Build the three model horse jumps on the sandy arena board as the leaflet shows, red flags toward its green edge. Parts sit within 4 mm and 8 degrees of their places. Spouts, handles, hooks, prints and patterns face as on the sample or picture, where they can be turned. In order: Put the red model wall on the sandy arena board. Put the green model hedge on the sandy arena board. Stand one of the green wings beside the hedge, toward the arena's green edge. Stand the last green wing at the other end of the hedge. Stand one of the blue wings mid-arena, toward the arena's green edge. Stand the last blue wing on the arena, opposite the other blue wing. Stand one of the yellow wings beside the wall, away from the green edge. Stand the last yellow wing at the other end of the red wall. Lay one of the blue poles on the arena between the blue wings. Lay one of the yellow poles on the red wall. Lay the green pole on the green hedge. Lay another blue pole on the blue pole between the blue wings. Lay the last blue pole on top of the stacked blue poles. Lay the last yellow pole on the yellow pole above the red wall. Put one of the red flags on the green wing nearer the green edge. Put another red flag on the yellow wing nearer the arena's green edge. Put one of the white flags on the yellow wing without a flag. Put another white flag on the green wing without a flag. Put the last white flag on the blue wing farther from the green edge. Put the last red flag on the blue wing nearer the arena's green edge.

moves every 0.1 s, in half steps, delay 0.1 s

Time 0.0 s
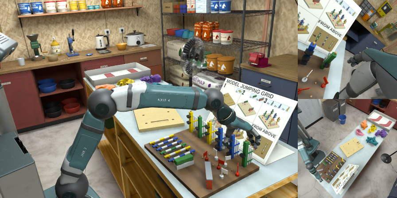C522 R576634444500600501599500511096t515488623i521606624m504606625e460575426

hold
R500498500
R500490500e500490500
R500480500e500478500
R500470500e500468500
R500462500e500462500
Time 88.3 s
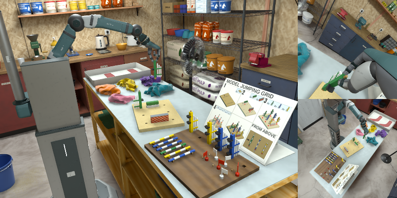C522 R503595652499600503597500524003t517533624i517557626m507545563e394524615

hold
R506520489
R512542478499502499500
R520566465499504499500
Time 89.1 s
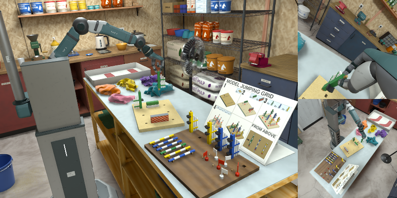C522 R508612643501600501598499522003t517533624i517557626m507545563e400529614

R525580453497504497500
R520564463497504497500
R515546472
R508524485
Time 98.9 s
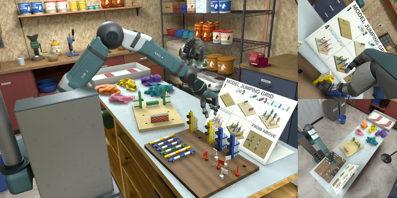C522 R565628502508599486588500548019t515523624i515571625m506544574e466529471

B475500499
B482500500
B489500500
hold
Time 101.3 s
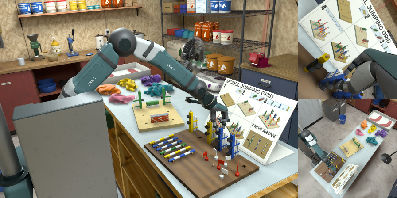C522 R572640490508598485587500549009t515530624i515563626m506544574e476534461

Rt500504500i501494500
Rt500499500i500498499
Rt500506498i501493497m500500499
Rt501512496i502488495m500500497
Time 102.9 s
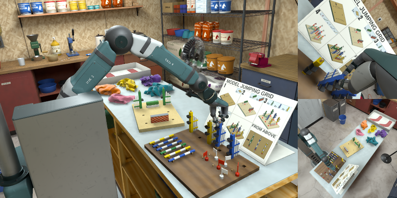C522 R571634490505599487589501545003t515533624i517557625m507544565e474532460

R481482479523556533500
R477484478524562535500
R474484475523568536500
R474484475520570536500
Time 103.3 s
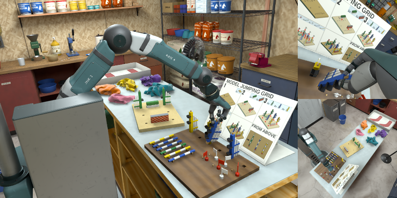C522 R565629486479597509598521505003t515533624i517557625m507544563e473531458

R474484475516572535500t503515495m500501500
R471484475514572533500
R470484473511574533500
R470484476506574533500
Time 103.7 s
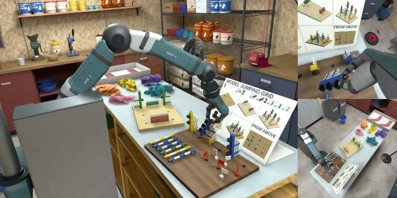C522 R559626482467588535580546461003t516533624i517557625m507545563e473530456

R470484476503574533500
R468484477499574531500
R467482479496576531500
R467482479490576531500
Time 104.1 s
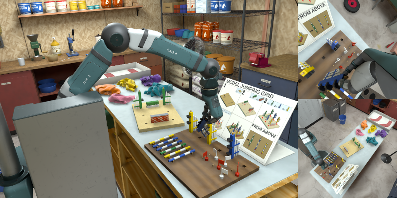C522 R553622478473580554536560429004t516533624i517557625m507545563e472529454

R467482479487574531500
R465482480483572529500
R465482483479572530500
R465480486475572529500
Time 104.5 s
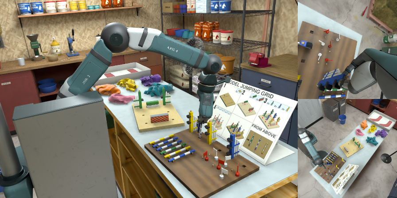C522 R546618473487581557481554418003t516533624i517557625m507545563e472529453

R467480487469570528500
R467480487465568527500
R467480487462566527500
R469482487462558524500
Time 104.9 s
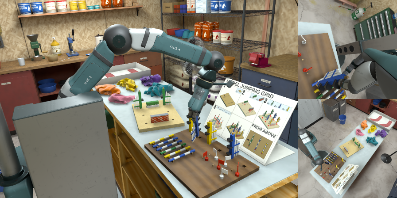C522 R539614470496591541433528432003t516533624i517557625m507545563e474530454

R475484490464550520500
R482488492470538514500
R485492495475528512500t503515495
R492496497
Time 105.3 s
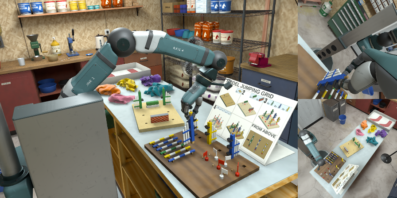C522 R534611467494598519411504455003t516533624i517557625m507545563e477533456

R497498500496504504500
hold
R500500500
hold
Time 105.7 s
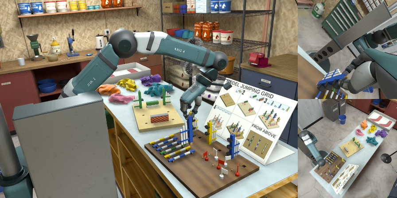C522 R533611466492598516409499458003t517533624i517557625m507545563e478534456

hold
B501500500
B506500500
B512500500
B519500500
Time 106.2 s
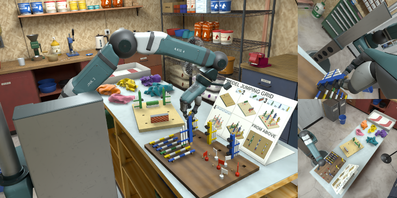C522 R533611467492598516409500458003t517533624i517557625m507545563e477535457

B526500501
B532500501
B538500501
B544500501
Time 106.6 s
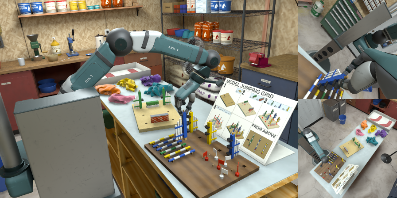C522 R528611478492598516409500458003t517533624i517557625m507545563e473535466

B549500502
B553500502
B558500502
B563500501
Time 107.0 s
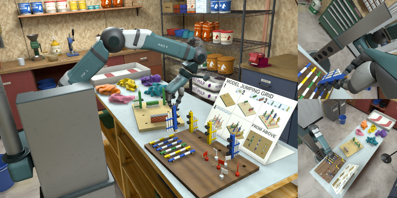C522 R519611498492598516409500458003t517533624i517557625m507545563e465535485

B566500502
B569500502
B571500502
B573500502
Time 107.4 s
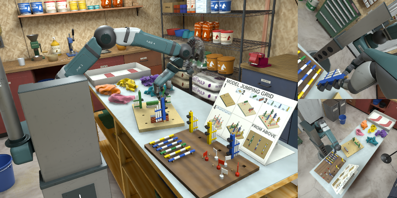C522 R507611524492598516410500457003t517533624i517557625m507545563e453535510

B574500502
B576500502
B576500502
B575500502
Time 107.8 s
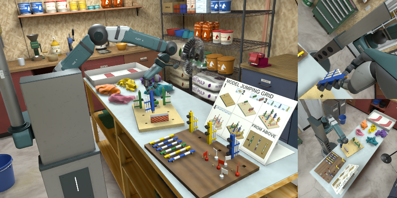C522 R495611550492598516410500457003t517533624i517557625m507545563e439535539

B573500502
B572500502
B571500502
B568500502
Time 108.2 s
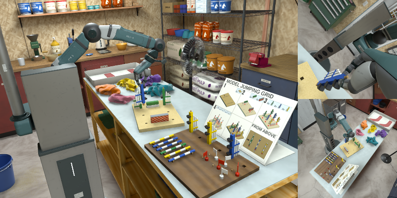C522 R480611582492598516410500456003t517533624i517557625m507545563e426535567

B564500502
B560500501
B555500501
B551500501
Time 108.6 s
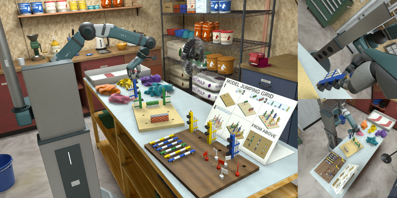C522 R468611606492598516410500456003t517533624i517557625m507545563e414535592

B546500501
B541500501
B535500501
B528500501
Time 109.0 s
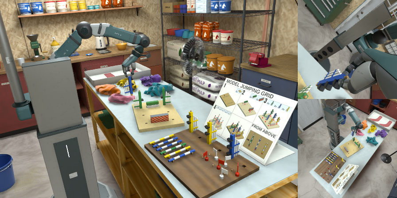C522 R459611624492598516410500456003t517533624i517557625m507545563e405535610

B522500501
B516500501
B509500500
B503500497
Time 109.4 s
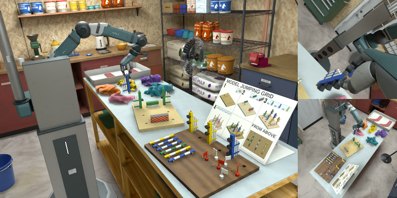C522 R455611632492598516411500455003t517533624i517557625m507545563e400534619

B500500488
Rt503515495 B499500474
R500500497 B500500458
B500500445
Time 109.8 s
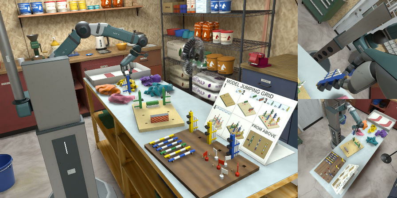C522 R457611627492598516409500460004t517533624i517557625m507545563e401534618

B500500436
B500500430
B500500426
B500500425
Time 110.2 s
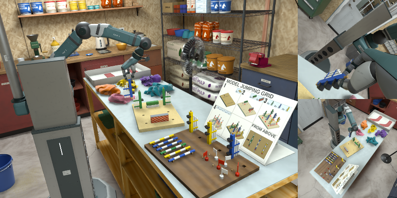C522 R462611605496598517402500478004t518533624i517557625m507545563e405535608

B500500428
B500500434
R500500500499500499500 B500500443
B500500455
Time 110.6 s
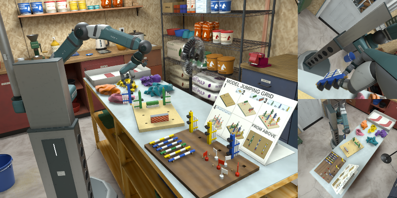C522 R462611581499598518400500498004t518533624i517557625m507545563e407535595

B500500470
R500500503 B500500485
R501500504
hold
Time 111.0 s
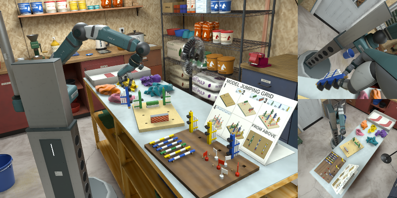C522 R461611572501598518400500506004t518533624i517557625m507545563e407534589

hold
hold
R512516516500494500500
R530532535503488500500
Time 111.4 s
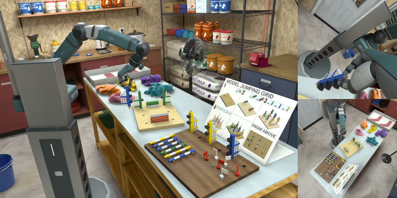C522 R461611572501598517400500506004t518533624i517557625m507545563e407534589

R545550554504482502500
R554560564504478502500
R555564566504478502500
R553562563504478502500
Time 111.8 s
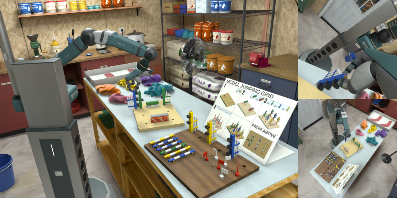C522 R469620583498598520400499494004t518533624i517557625m507545563e415543594

R542550551504482502500
R531538537503488500500
R516520518501494499500
hold
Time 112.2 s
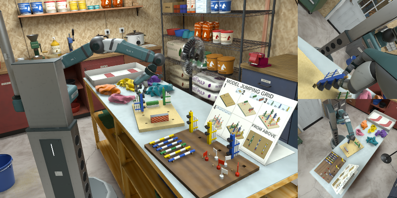C522 R479632595493597522402498481004t518533624i517557625m507545563e424555600

hold
hold
hold
Rt500515496
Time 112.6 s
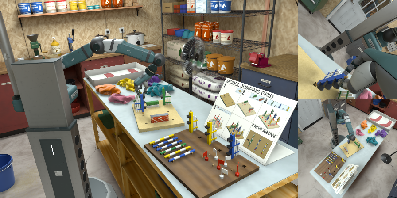C522 R479632595494597522402498480004t518533624i517557625m507545563e424556600

hold
hold
R501500499
hold
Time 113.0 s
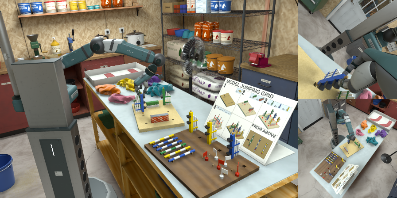C522 R479632595494597522402498480003t517533624i517557625m507545563e424556600

hold
hold
R497504506496502498500
R498510510493506498500
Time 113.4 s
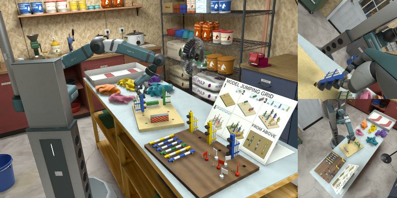C522 R479632595494597522402498480003t517533624i517557625m507545563e424557600

R500508508
R500504503
R500506500
R500510500
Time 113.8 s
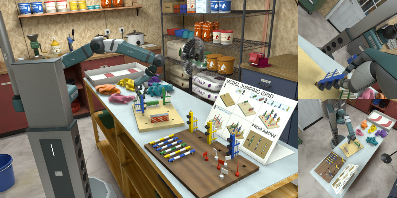C522 R479634596495598519401498483003t517533624i517557625m507545563e424556601

R500514500
R500514500
R500510500t502515495
hold
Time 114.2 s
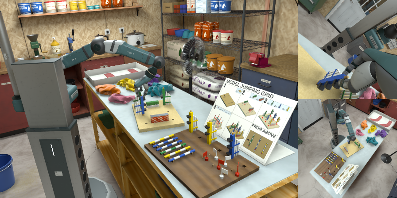C522 R479636596495598519402498483003t516533624i517557625m507545563e424557601

R500504500
hold
Rt503518494i502481492
R500504500t504528488i504472486
R501508499501498501500t504529487i504471485
R501516499t504530486i505470484
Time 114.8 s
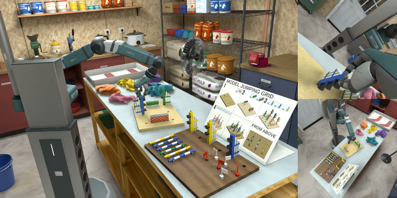C522 R479637596495598519402499483003t516533624i517557625m507545563e425557601

R501522499t504529487
R500526500
R500528500
R500524500
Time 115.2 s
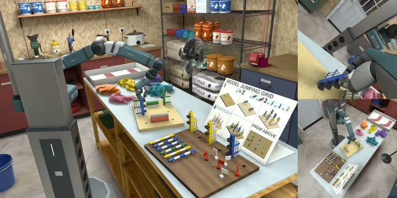C522 R479639596495598520402498482002t516534624i516557625m507545563e425559601

R499518499t503529487i506469484
R499510499
R499500501t502523491i504476489
R499500501t500508498i501492497
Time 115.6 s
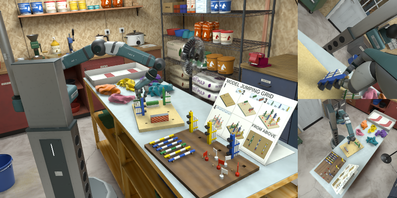C522 R479639596495598520402498482003t516533624i516557625m507545563e425559601

Rt500499500i500501500
Rt500497500i499503500
Rt500496500i499505500
Rt500492500i499510500m500498503
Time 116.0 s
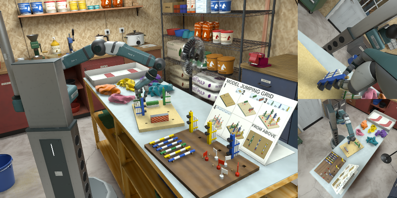C522 R479639596495598520402498482006t516531624i516559625m507545563e425559601

Rt499493500m500499504
Rt499497500m500499508
Ri500502500
Rm500500503
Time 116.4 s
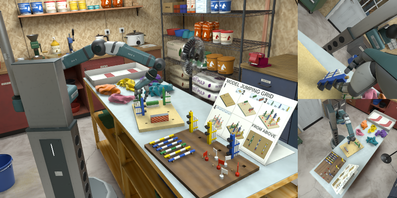C522 R479639596494598520402498482017t515524624i515569625m507543569e425559601

Rm500500502
Rm500500502
hold
R500496500m500500502
R500474500
R500452500501498499500t500498500i500501500
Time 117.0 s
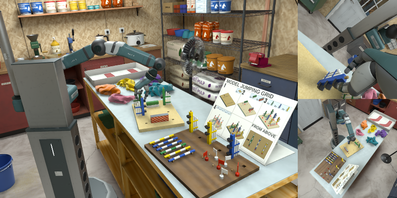C522 R479639596494598520402498482016t515525624i515569625m507543573e425559601

R504450504507490493500
R508460509515478486500i500501500
R516476515524462475500
R520492519530448467500
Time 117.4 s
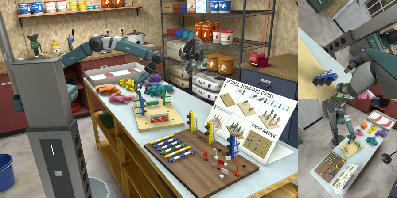C522 R481629597499596527404507472018t515523624i515570625m507543574e422553601

R523498522533440465500
R527498524528434463500
R529500525526432463500
R529502525521430464500
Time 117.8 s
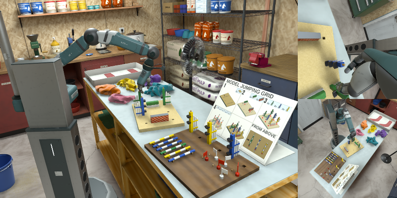C522 R486628603505587549431539439019t515523624i515570625m507543574e417544602

R529500525517428462500
R529500525513428464500
R527500527508428465500
R529500528504426463500
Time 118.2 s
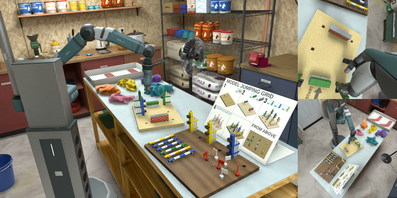C522 R492628609498580560482559421019t515523624i515570625m507543574e412538604

R530498530500426465500
R530498530496426466500
R530498530493426466500
R527498529489428464500
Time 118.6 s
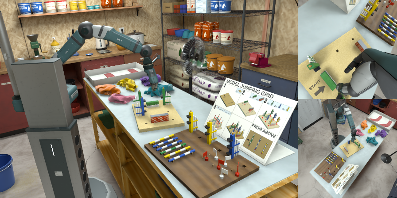C522 R498628615486582555539556427019t515523624i515570625m507543574e409534606

R527498532484428465500
R526498534482430465500
R526498534476430465500
R523498533473432465500
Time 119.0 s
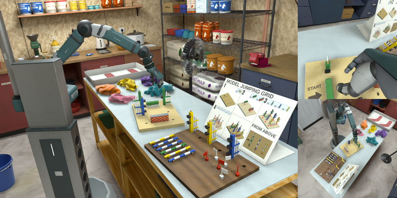C522 R504628621484592536583533454019t515523624i515570625m507543574e407532609

R520498531473438468500
R517498528474446472500
R513500523478458476500
R511500517484470482500
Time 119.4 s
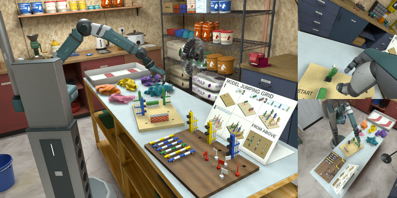C522 R508628626494599512599507491019t515523624i515570625m507543574e406531612

R505500512491484490500
R501500504
hold
hold
B500500503
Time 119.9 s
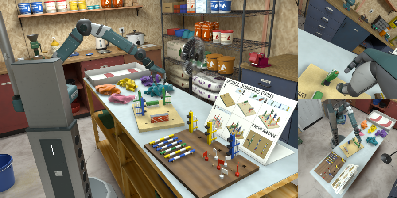C522 R509628627500600506600500501019t515523624i515570625m507543574e405531613

B500500513
B500500528
R500500503 B500500544
R498500504 B500500556
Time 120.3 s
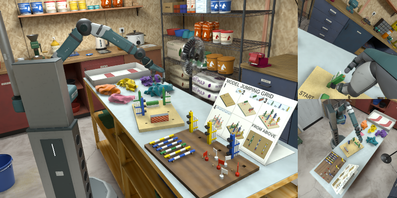C522 R508628633499600506600500505019t515523624i515570625m507543574e404531615

R499500501500500500500 B500500566
B500500572
R500500500 B500500575
R499500501 B500500575
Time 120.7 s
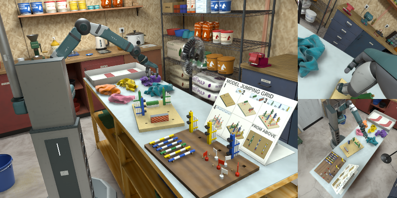C522 R496628667498600506597500526019t515523624i515570625m507543574e399531625

B500500571
B500500563
B500500554
R501500499 B500500542
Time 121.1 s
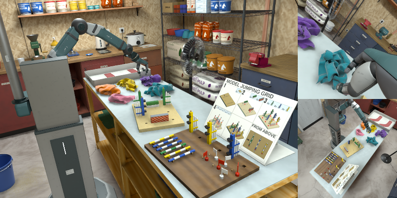C522 R477628695497600506589500545019t515523624i515570625m507543574e391531635

B500500527
B500500512
R501500499 B498500502
B494500499
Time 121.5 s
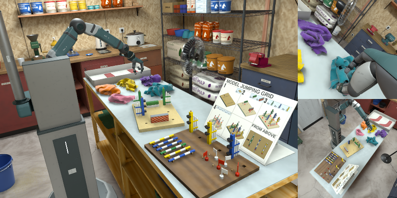C522 R470628704497600505586500551019t515523624i515570625m507543574e387531639

B488500499
B483500500
B478500500
B474500500
